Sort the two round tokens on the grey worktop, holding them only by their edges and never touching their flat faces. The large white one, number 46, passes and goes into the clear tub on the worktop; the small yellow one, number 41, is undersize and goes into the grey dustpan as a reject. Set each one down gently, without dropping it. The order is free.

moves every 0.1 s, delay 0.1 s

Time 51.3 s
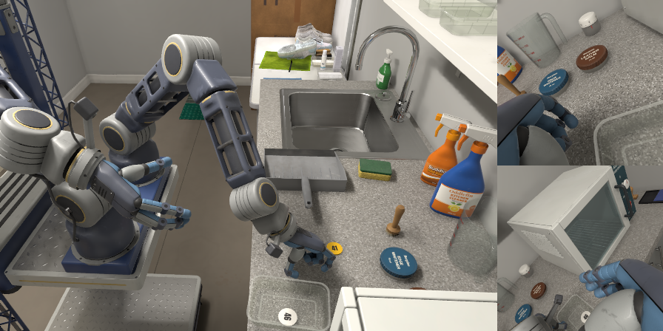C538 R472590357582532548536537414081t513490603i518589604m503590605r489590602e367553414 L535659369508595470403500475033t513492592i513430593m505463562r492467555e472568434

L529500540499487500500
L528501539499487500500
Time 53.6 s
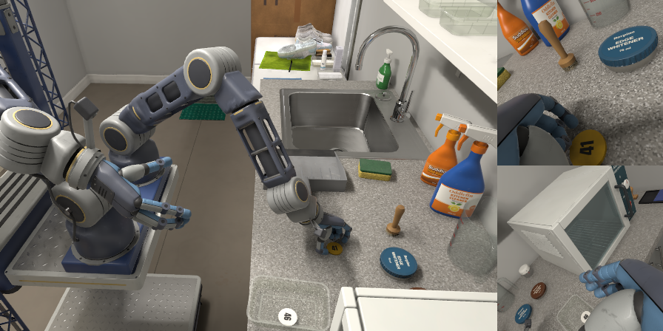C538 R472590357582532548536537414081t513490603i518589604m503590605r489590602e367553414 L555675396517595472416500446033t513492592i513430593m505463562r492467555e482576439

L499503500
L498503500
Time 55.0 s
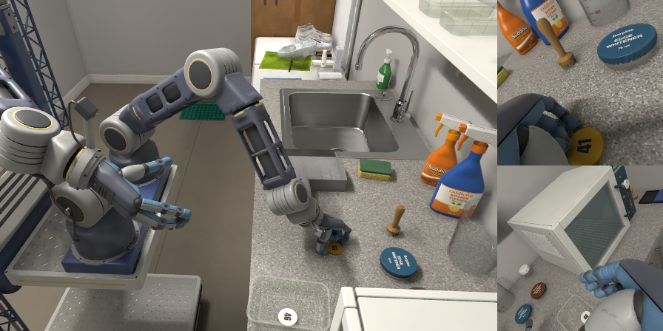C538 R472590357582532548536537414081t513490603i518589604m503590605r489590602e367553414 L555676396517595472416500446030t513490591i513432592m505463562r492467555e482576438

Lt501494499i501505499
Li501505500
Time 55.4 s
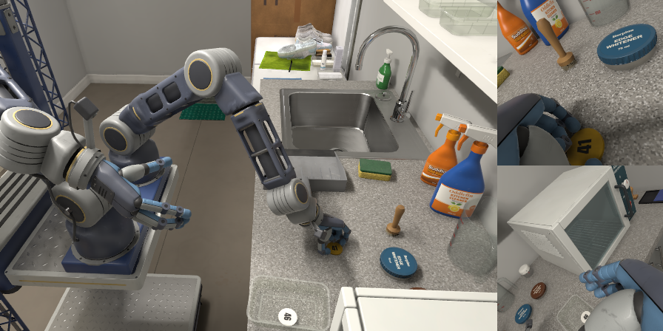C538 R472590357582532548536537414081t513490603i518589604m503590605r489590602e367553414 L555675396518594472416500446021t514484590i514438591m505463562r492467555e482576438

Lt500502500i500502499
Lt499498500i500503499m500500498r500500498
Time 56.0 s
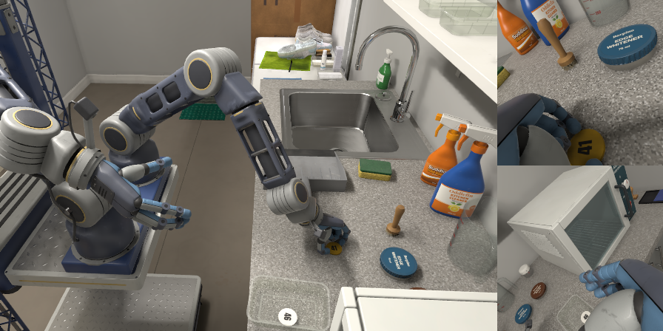C538 R472590357582532548536537414081t513490603i518589604m503590605r489590602e367553414 L555675396517594472416500446022t513485591i514439592m505463559r492466553e482576439

L499473501500499500500m500500497r500500498
L499465504500498500500
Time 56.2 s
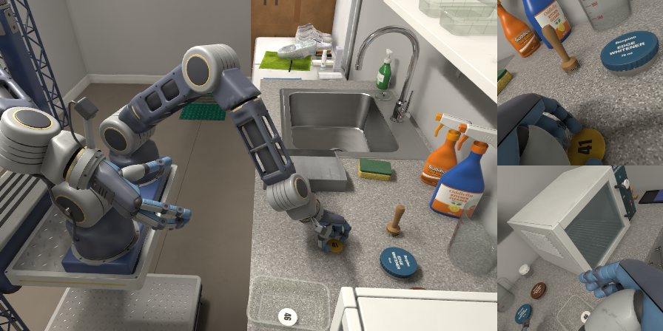C538 R472590357582532548536537414081t513490603i518589604m503590605r489590602e367553414 L555671396518594472416500446021t513485591i514438592m505463558r492466552e481574439

L498462514500497499500i501506498m500500497r500500498
L496465524500497500500
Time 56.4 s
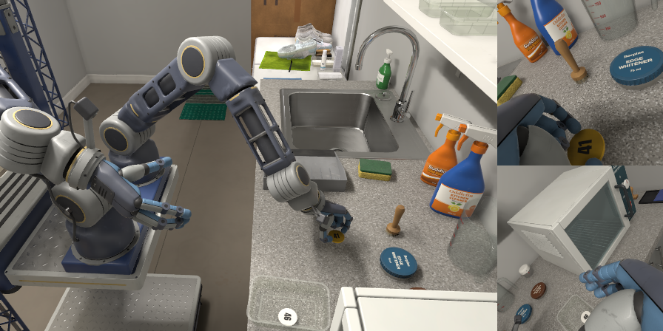C538 R472590357582532548536537414081t513490603i518589604m503590605r489590602e367553414 L555663397518594473417500445021t514484591i514438592m505463556r492466551e479571442

L495475537500495500500
L495486547500494500500r500499499
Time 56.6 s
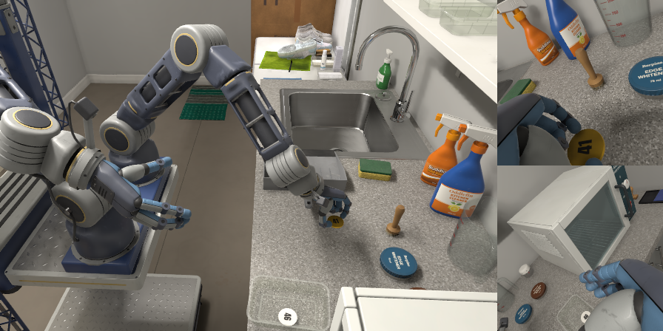C538 R472590357582532548536537414081t513490603i518589604m503590605r489590602e367553414 L554655406520594473419500441021t514484591i514438592m505463554r492466550e473563448

L494494551500494500500
L494498553500493500500
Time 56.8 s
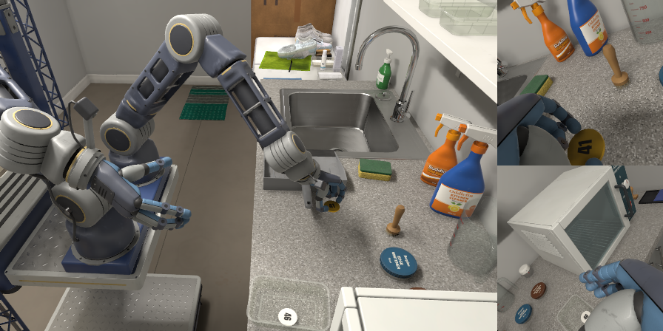C538 R472590357582532548536537414081t513490603i518589604m503590605r489590602e367553414 L553654418521594474422500437021t514484591i514438592m505463554r492466549e470560453

L494500553500493500500
L494499553500493500500r500499499
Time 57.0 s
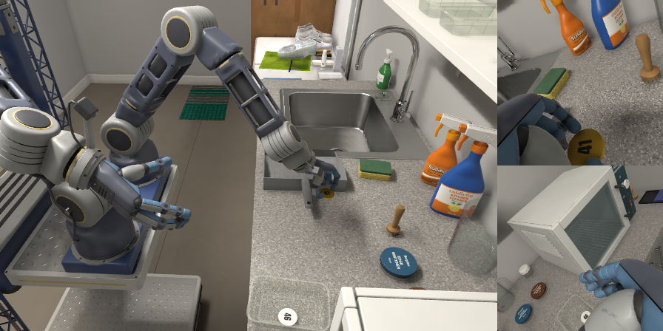C538 R472590357582532548536537414081t513490603i518589604m503590605r489590602e367553414 L553654427522594475425500434021t514484591i514438592m505463554r492465549e469558455

L493499553500493500500
L493499553500493500500
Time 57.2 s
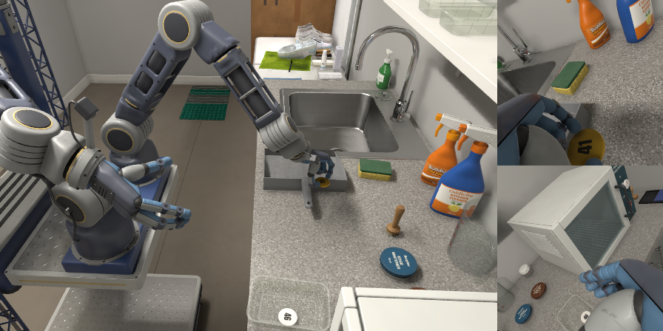C538 R472590357582532548536537414081t513490603i518589604m503590605r489590602e367553414 L552654438523594476428500430021t514484591i514438592m505463554r492465549e467556459

L494499553501493500500
L494500552501494500500
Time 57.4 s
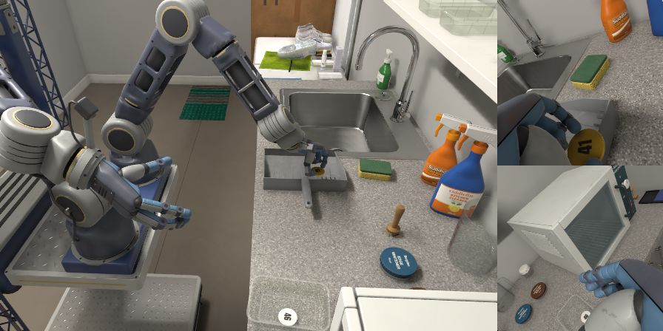C538 R472590357582532548536537414081t513490603i518589604m503590605r489590602e367553414 L550654453525594478433500426021t514484591i514438592m505463554r492465548e464554464

L495501549500495500500
L495504544500495500500
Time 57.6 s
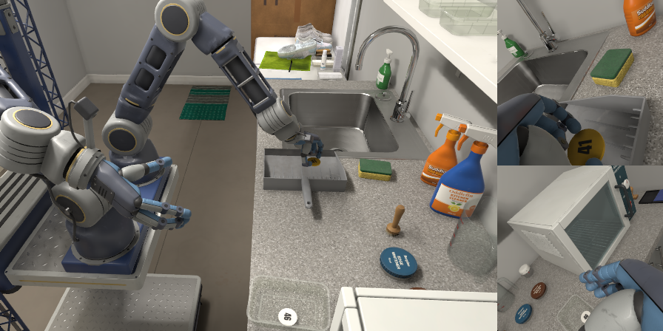C538 R472590357582532548536537414081t513490603i518589604m503590605r489590602e367553414 L550654462525594479435500424021t514484591i514438592m505463554r492465548e463553465

L496510532
L497516519500498500500
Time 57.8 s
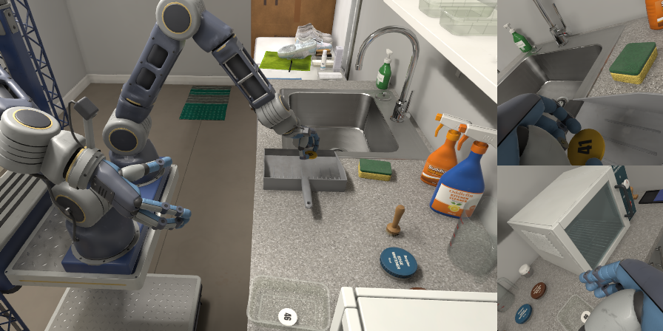C538 R472590357582532548536537414081t513490603i518589604m503590605r489590602e367553414 L549656471526594480438500422021t514484591i514438592m505463554r492465548e463553468

L498516509
L499511503500499500500
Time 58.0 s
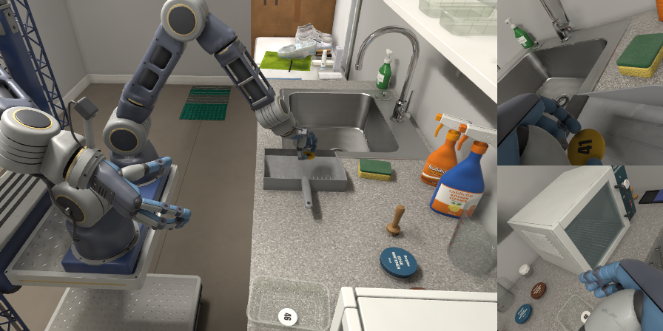C538 R472590357582532548536537414081t513490603i518589604m503590605r489590602e367553414 L549660474526594480439500421021t514484591i514438592m505463554r492465548e465554470

L499505500
hold
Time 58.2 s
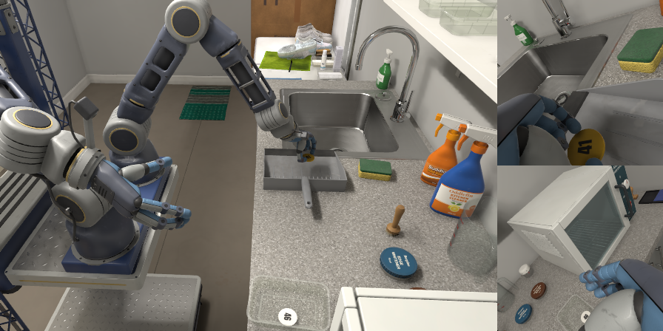C538 R472590357582532548536537414081t513490603i518589604m503590605r489590602e367553414 L549662474526594480439500421021t514484591i514438592m505463554r492465548e467556470

hold
L499499500
L499500500
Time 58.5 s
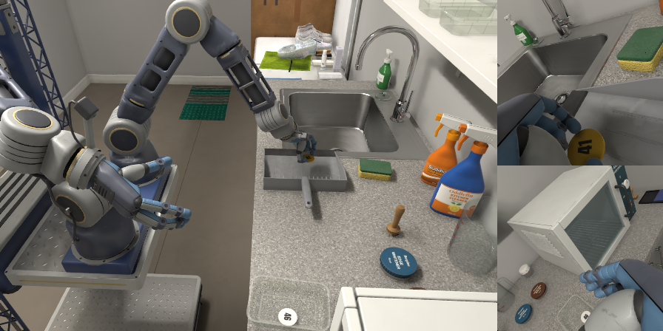C538 R472590357582532548536537414081t513490603i518589604m503590605r489590602e367553414 L549662474526594480439500421021t514484591i514438592m505463554r492465548e467556470

L499505500
L500511500
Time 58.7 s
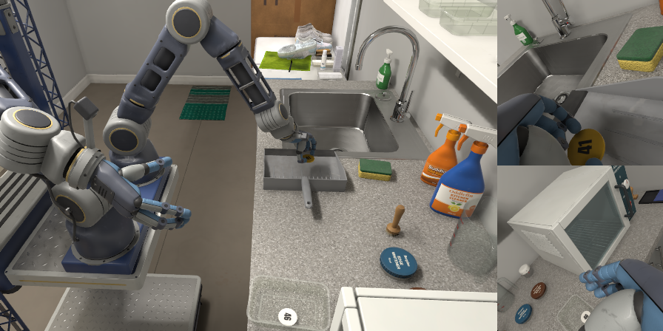C538 R472590357582532548536537414081t513490603i518589604m503590605r489590602e367553414 L549663474526594480439500421021t514484591i514438592m505463554r492465548e467556470

L500517500
L499520500
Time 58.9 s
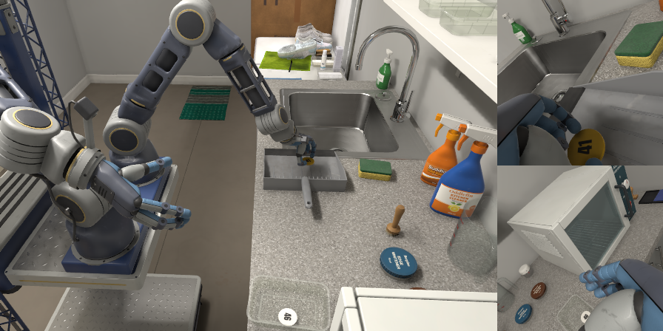C538 R472590357582532548536537414081t513490603i518589604m503590605r489590602e367553414 L549666474526594480439500421021t514484591i514438592m505463554r492465548e469557470

L499518500
L499513500
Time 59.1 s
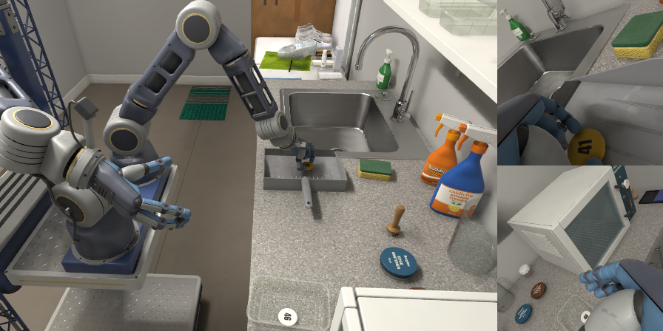C538 R472590357582532548536537414081t513490603i518589604m503590605r489590602e367553414 L549670474526594480439500421021t514484591i514438592m505463554r492465548e472560471

L499508500
L499505500
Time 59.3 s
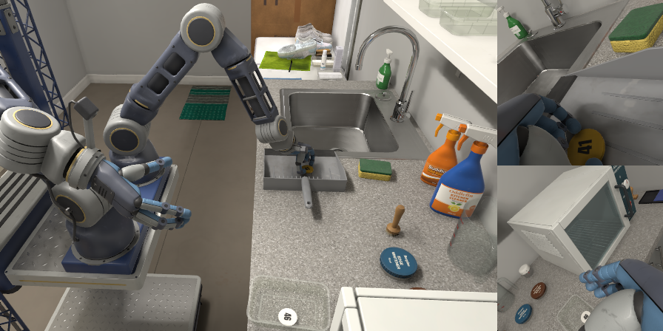C538 R472590357582532548536537414081t513490603i518589604m503590605r489590602e367553414 L549673474526594480439500421021t514484591i514438592m505463554r492465548e475562472

hold
Lt500497499i501505499
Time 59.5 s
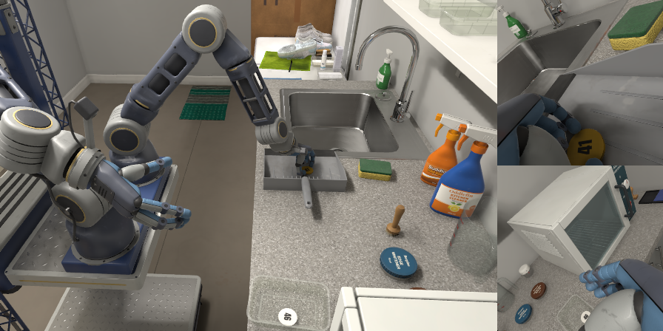C538 R472590357582532548536537414081t513490603i518589604m503590605r489590602e367553414 L549674474526594480439500421022t514485591i514439592m505463554r492465548e476563472

Lt500499500i500501500
Lt500501500i500499501
Lt499503500i499496500
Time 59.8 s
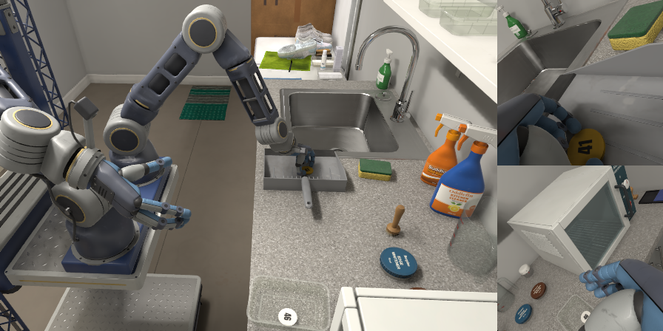C538 R472590357582532548536537414081t513490603i518589604m503590605r489590602e367553414 L549674474526594480439500421022t514485591i514439592m505463554r492465548e476563472

Lt498505500i499494500
Lt499507501i499491501m500500504r500501503
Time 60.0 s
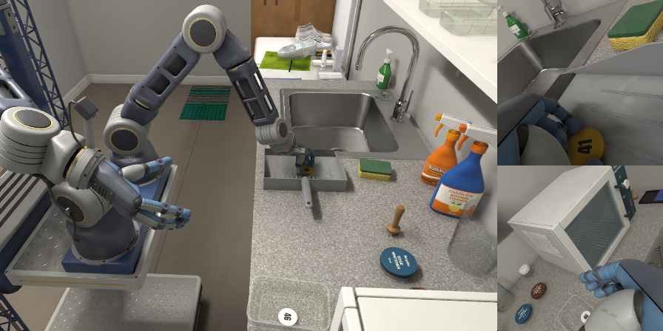C538 R472590357582532548536537414081t513490603i518589604m503590605r489590602e367553414 L549674474526594480439500421023t514486591i514437592m505463554r492465548e476563472

Lt500505501i500494501m500500505r500501505
Lm500500505r500501505
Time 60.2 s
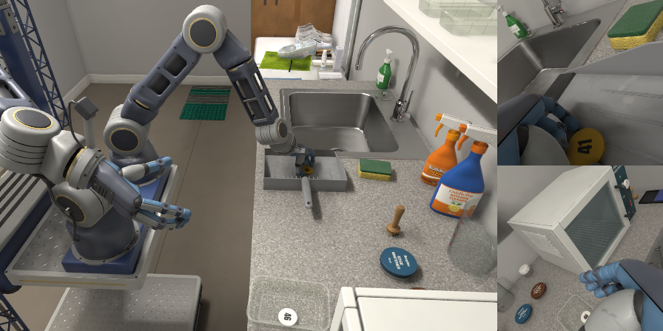C538 R472590357582532548536537414081t513490603i518589604m503590605r489590602e367553414 L549674474526594480439500421029t512490591i513432592m505463555r492465549e476563472

Li499498500m500500504r500501504
Li499499500m500500503
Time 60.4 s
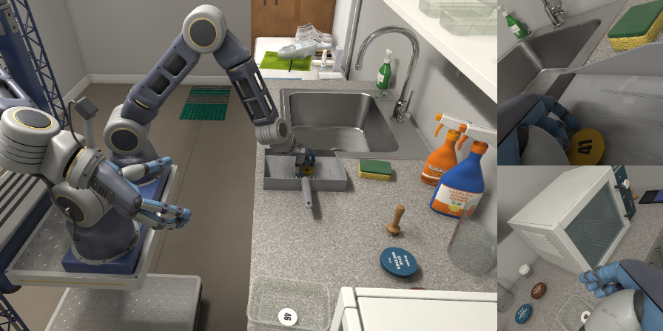C538 R472590357582532548536537414081t513490603i518589604m503590605r489590602e367553414 L549674474526594480439500421033t513492592i513430593m505463559r492466552e476563472

Lr500500502
hold
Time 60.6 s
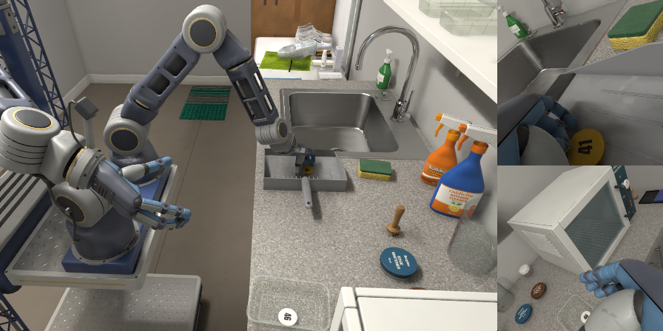C538 R472590357582532548536537414081t513490603i518589604m503590605r489590602e367553414 L549674474526594480439500421034t513492592i512429593m505463562r492466555e476563472

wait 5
L499493499
L499484499
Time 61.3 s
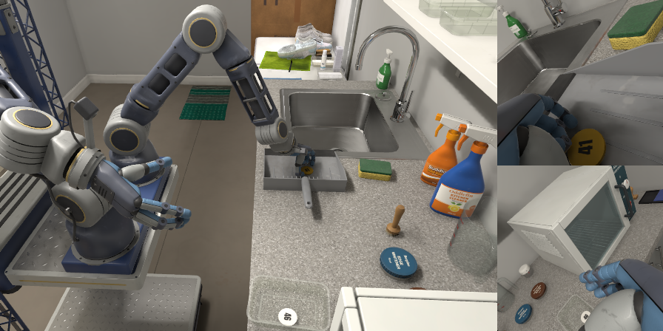C538 R472590357582532548536537414081t513490603i518589604m503590605r489590602e367553414 L549674474526594480439500421034t513492592i512429593m505463562r492466555e476563472

L499472500
L498462500t499502503i500495505
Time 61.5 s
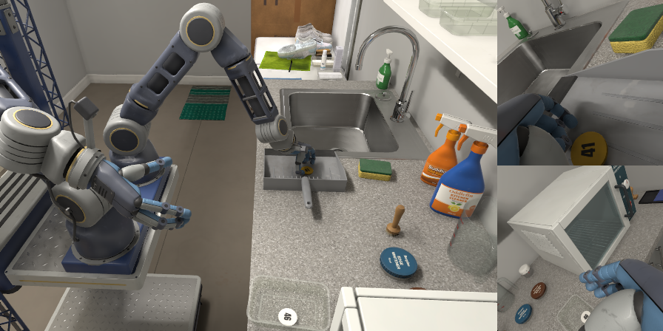C538 R472590357582532548536537414081t513490603i518589604m503590605r489590602e367553414 L549670474526594480439500421034t513492592i512429593m505463562r492466555e471559470

L493455500t500507509i500488512
L486452499t500514511i501486510
